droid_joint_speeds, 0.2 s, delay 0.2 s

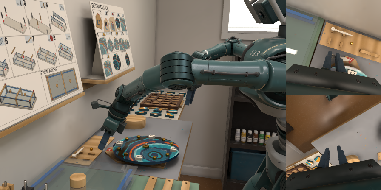R joints 110 71 -114 135 -100 80 -98, 354 -271 139, 18 -6 -98, 29 96 0, 24. L joints 95 25 -118 77 -104 53 67, 618 156 59, 41 3 -91, 9 -100 0, 13. Torso joints 438. Base. Camera 242 1115 482, 23 -95 -22, -97 -24 2

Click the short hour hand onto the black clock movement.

[-0.03, 0.00, -0.02, 0.01, -0.04, -0.02, 0.02, 0.78, 0.03, -0.33, 0.05, 0.08, 0.15, 0.71, 1.60, 1.00, 0.013, 0.000, 0.000, 0.00]
